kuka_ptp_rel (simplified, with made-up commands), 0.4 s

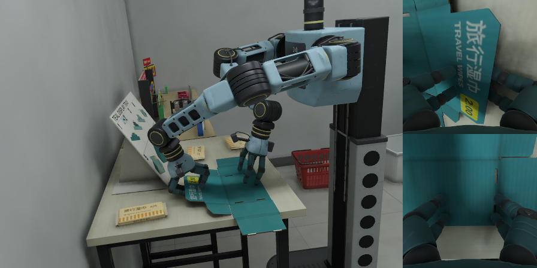R joints 88 -14 -115 98 -114 74 29, 318 120 24, 33 0 -94, 1 -100 0, 75, tips 19 -46 131, 19 46 131, -19 46 132, -19 -45 131. L joints 87 19 -122 57 -61 79 31, 497 170 10, -36 0 -93, 93 1 -36, 37, tips 19 26 111, 19 -26 111, -19 -26 111, -19 26 111. Torso joints 713. Base. Camera 502 1117 507, -4 -95 -31, -99 8 -10

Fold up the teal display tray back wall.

R: PTP_REL {A1 0.02, A2 -0.07, A3 0.03, A4 -0.02, A5 0.03, A6 0.06, A7 0.02}
R: GRIP(75.5)
R: SET_middle({middle_x 0.0, middle_y 0.0, middle_z -1.2})
L: PTP_REL {A1 9.34, A2 9.27, A3 -3.31, A4 17.08, A5 -1.28, A6 -3.79, A7 5.17}
